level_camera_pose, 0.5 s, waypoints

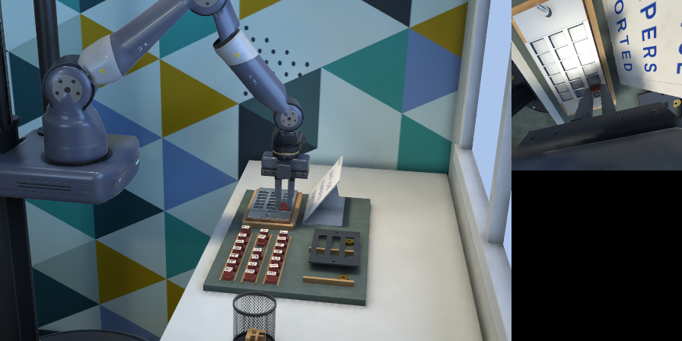R 81 722 1678, 0 100 0, 99 0 -16, 16. Base. Camera 785, 1 36 93, 100 -2 0
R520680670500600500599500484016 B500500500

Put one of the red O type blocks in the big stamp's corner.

R520681670499600500599501483031
